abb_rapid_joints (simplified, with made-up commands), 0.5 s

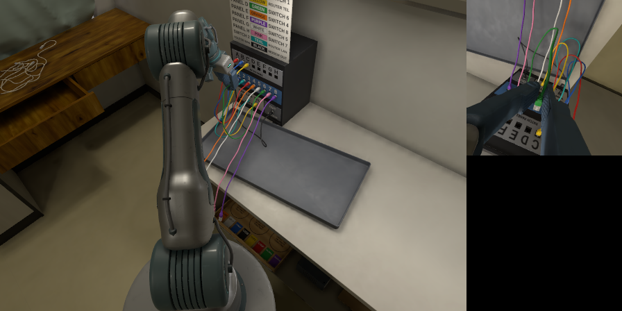R joints -47 50 69 -23 54 53, 585 476 992, 34 -10 -94, -8 99 -14, 10. Torso joints 221. Base. Camera -10 -210 1681, 40 49 -77, 70 -71 -9
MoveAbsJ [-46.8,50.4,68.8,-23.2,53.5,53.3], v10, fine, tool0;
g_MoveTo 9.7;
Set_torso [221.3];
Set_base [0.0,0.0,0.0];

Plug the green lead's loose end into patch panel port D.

MoveAbsJ [-43.6,57.6,55.3,-20.5,54.1,52.1], v150, fine, tool0;
g_MoveTo 0.0;
